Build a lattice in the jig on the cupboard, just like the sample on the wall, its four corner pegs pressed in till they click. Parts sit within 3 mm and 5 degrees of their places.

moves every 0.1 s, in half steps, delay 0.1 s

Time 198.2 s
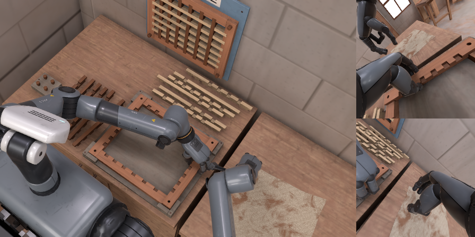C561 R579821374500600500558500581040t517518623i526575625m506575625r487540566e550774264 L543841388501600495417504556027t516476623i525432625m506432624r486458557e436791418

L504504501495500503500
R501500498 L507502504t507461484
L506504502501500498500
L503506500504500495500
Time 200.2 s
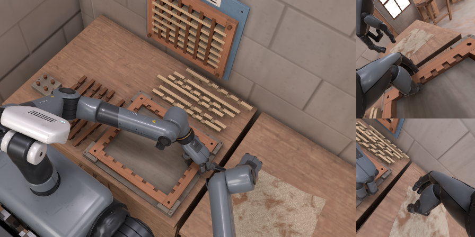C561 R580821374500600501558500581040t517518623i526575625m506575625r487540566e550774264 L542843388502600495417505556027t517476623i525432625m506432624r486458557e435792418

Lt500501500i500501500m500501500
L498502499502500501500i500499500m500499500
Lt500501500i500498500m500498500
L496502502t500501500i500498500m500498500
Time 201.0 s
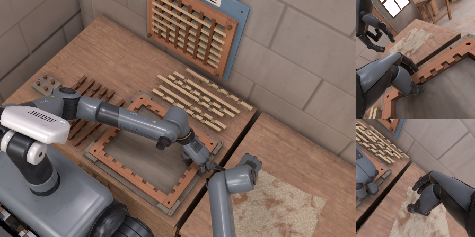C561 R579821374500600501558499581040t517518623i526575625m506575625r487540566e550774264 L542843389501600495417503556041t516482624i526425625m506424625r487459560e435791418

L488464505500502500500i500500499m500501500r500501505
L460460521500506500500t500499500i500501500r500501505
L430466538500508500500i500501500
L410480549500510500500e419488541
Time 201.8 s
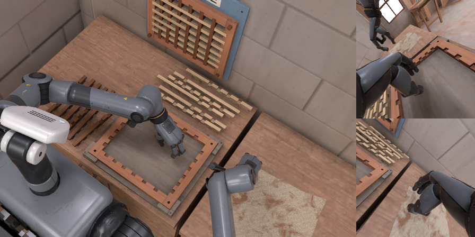C561 R579821374500600501558499581040t517518623i526575625m506575625r487540566e550774264 L513834404502600497424504564040t516482624i526425625m506425625r487460566e407787430

L400500554500512503500
L400500554502510501500
L400502554502510501500
L400500554500512503500
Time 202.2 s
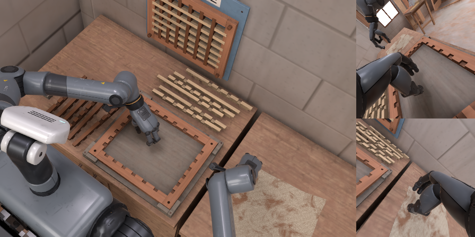C561 R579821374500600501558499581040t517518623i526575625m506575625r487540566e550774264 L492834416501600497429503570040t516482624i526425625m506425625r487460566e388781431

L400500554500512503500
L400500554502512501500
L400500554500510500500
L400500554499510502500
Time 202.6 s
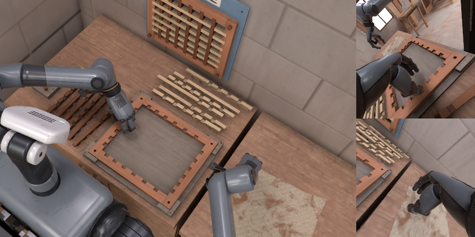C561 R579821374500600501558499581040t517518623i526575625m506575625r487540566e550774264 L471834427501600498435502576040t516482624i526425625m506425625r487460566e372773428

L402500555500510503500e448452487
L402500555502510501500e452450485
L402500555502512501500e456452483
L400500554502512501500
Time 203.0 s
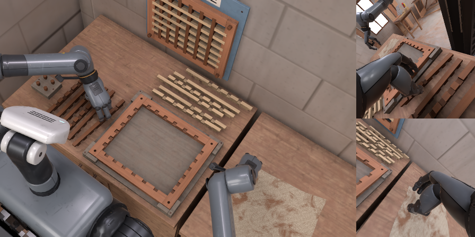C561 R579821374500600501558499581040t517518623i526575625m506575625r487540566e550774264 L450833439501600499441501581040t516482624i526425625m506425625r487460566e361763425

L400500554502510501500
L400500554502510501500
L403500554500510503500
L403500554500510503500
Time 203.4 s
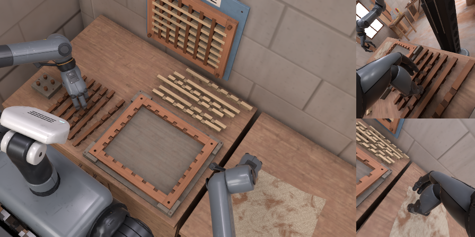C561 R579820374500600501558499581040t517518623i526575625m506575625r487540566e550774264 L428833450500600500448500585040t516482624i526425625m506425625r487460566e355755421

L403500554502510501500
L403500554502510501500
L406500551502510501500
L425498541500508500500e498492499
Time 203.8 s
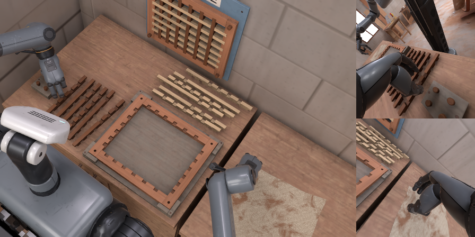C561 R579821374500600501558499581040t517518623i526575625m506575625r487540566e550774264 L408833462500600500454500589040t516482624i526425625m506425625r487460566e353752419

L448500527499506502500e502496501
L474500515500504503500e502498501
hold
L500500500
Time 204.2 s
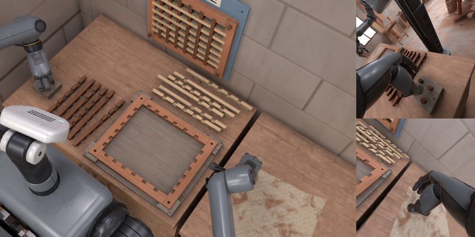C561 R579821374500600500558500581040t517518623i526575625m506575625r487540566e550774264 L400833465500600500457500590040t516482624i526425625m506425625r487460566e353751420

hold
Lt500497500i500503500m500503500
L500502500t500492500i499509500m500508500
L499504502t500498500i500503500m500502500
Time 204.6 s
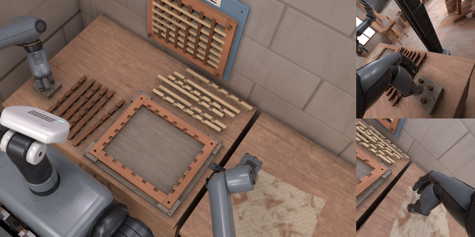C561 R579821374500600501558499581040t517518623i526575625m506575625r487540566e550774264 L400833465500600500457500590035t516479624i526428625m506428625r487460566e353751420

L500506500t501489498i500505499m500505499r500500499
L500506500t500499500i500503500m500502500r500500501
L500506500t500497500i500505500m500505500
L502506501t500499501i500504500m500504500r500500501
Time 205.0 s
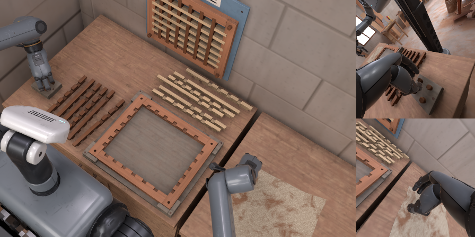C561 R579821374500600501558499581040t517518623i526575625m506575625r487540566e550774264 L400834465500600500457500590025t517474623i525433625m506433624r487460567e354752420

L503514500t500497500
L500520500t501489497i500506498m500505498r500500499
L500520500t502476492i499513496m500511496r500500497
L500514500t500499500i500501500m500501500r500500499
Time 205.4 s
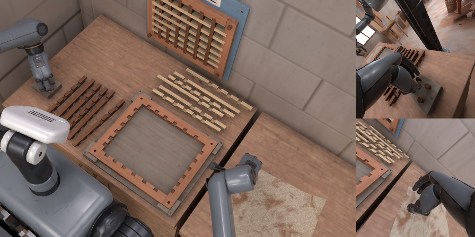C561 R579821374500600501558499581040t517518623i526575625m506575625r487540566e550774264 L401838465500600500457500590006t518463621i525441623m506440622r487460566e354755420

L500508500t501494499i500502500m500503500r500500499
L498508499t499513504i501492502m500494502r500500502
Lt499513503i501493502m500494502
Lt498513503i501493502m500494502
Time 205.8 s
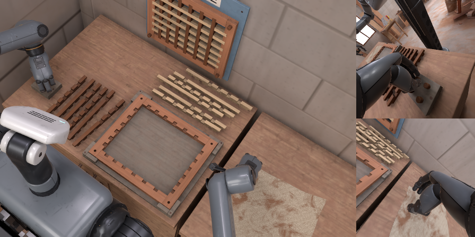C561 R579821374500600501558499581040t517518623i526575625m506575625r487540566e550774264 L401839465500600500457500590016t517469623i525436624m506436624r487460567e354755420

Lt499504501i500499501m500499501
Lt500498500i500501500
Li500502499
hold
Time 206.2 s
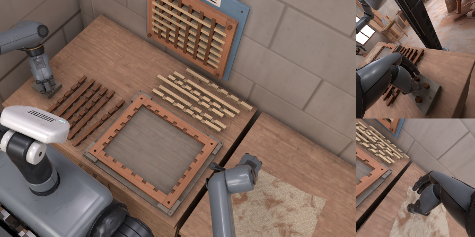C561 R579821374500600501558499581040t517518623i526575625m506575625r487540566e550774264 L401839465500600500457500590020t517471624i525436625m506435625r487460567e354755420

hold
Lt500494500i500505500m500506500
Li500504500
Lt500494499i500504500m500506499
Lt500494499i500505500m500506499
